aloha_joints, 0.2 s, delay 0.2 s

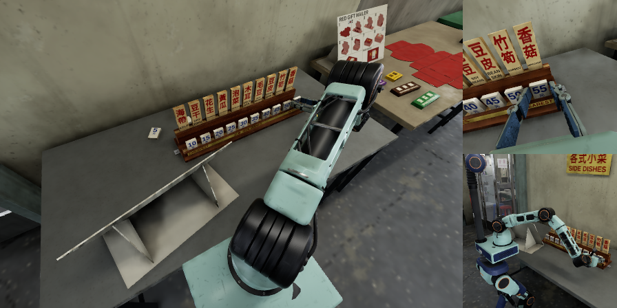R joints 61 68 -14 75 101 70 -138, 498 -545 865, 94 2 -35, 2 -100 0, 47. Torso joints 332. Base. Camera -15 99 1461, 53 -29 -80, -48 -88 0
[1.067, 1.180, -0.236, 1.312, 1.771, 1.217, -2.403, 0.34, 0.332, 0.000, 0.000, 0.000]

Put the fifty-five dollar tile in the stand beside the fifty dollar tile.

[1.087, 1.158, -0.244, 1.346, 1.757, 1.242, -2.417, 0.34, 0.332, 0.000, 0.000, 0.000]
